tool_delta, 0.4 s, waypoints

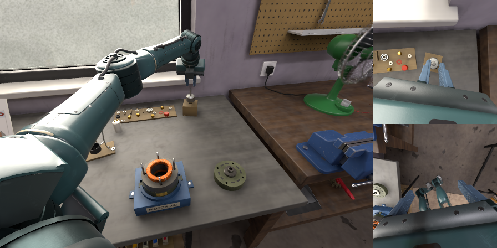R 395 241 37, 0 100 1, 57 0 -82, 110. L 20 312 706, 3 90 42, 100 0 -9, 20. Base. Camera 475, 0 61 79, 100 0 0

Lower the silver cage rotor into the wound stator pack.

R500500500 L480499545499500500500 B500500500
